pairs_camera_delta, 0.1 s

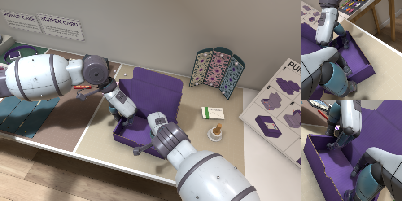R 23 137 818, 3 53 85, -16 -83 53, 24, tips 20 27 153, 22 89 155, 9 54 93. L -115 86 842, -14 59 80, -92 -38 12, 0, tips 22 -49 152, 26 -69 150, 9 -56 79. Base. Camera 745, 3 -63 -77

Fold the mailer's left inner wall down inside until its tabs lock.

R: position x=+1 y=+7 z=+12 rotation rx=+0.9 ry=-0.2 rz=+0.5 grip=+1 thumb thumb_x=+5 thumb_y=-1 thumb_z=+1 index index_x=+0 index_y=+0 index_z=+0 middle middle_x=+0 middle_y=+0 middle_z=+0 | L: position x=+1 y=+14 z=+16 rotation rx=+1.2 ry=-3.7 rz=+3.1 thumb thumb_x=+3 thumb_y=-25 thumb_z=-10 index index_x=+2 index_y=+13 index_z=-4 middle middle_x=+0 middle_y=+0 middle_z=+0
